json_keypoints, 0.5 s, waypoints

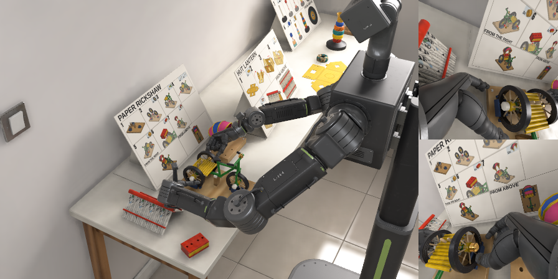R 544 10 840, -6 89 -45, 97 -6 -24, 18, tips 13 18 104, 13 61 105, 5 37 62, -8 34 56, -18 33 49. L 548 196 834, -24 -88 -40, -85 -1 53, 81, tips 12 11 103, 20 -86 105, 5 -90 105, -8 -33 55, -18 -32 50. Base. Camera -133 1268 1984, 39 -70 -60, -88 -48 0
{"right": {"points": [550.6, -96.6, 893.9, 525.3, 11.7, 844.9, 562.5, 9.3, 835.5], "thumb": [12.6, 17.9, 104.3], "index": [12.8, 61.2, 105.3], "middle": [5.2, 36.7, 61.9], "ring": [-8.4, 33.6, 55.8], "little": [-18.2, 33.2, 49.5]}, "left": {"points": [577.6, 302.0, 882.6, 505.7, 195.8, 860.8, 591.0, 196.7, 807.5], "thumb": [11.8, 11.0, 102.6], "index": [20.2, -86.0, 105.3], "middle": [5.5, -89.7, 104.8], "ring": [-8.0, -33.4, 55.1], "little": [-18.2, -32.4, 50.0]}, "base": [0.0, 0.0, 0.000]}

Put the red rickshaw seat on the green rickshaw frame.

{"right": {"points": [550.7, -96.7, 893.9, 525.6, 11.6, 844.7, 562.4, 9.2, 835.5], "thumb": [12.4, 18.1, 104.3], "index": [13.2, 60.9, 105.1], "middle": [5.6, 36.4, 61.9], "ring": [-8.4, 33.5, 55.8], "little": [-18.0, 33.2, 49.6]}, "left": {"points": [575.0, 309.2, 907.7, 501.9, 209.5, 874.8, 579.9, 205.8, 832.5], "thumb": [12.2, 1.6, 104.2], "index": [19.9, -83.0, 105.0], "middle": [5.4, -81.4, 105.0], "little": [-17.9, -32.5, 49.6]}, "base": [-0.1, -0.2, 0.000]}
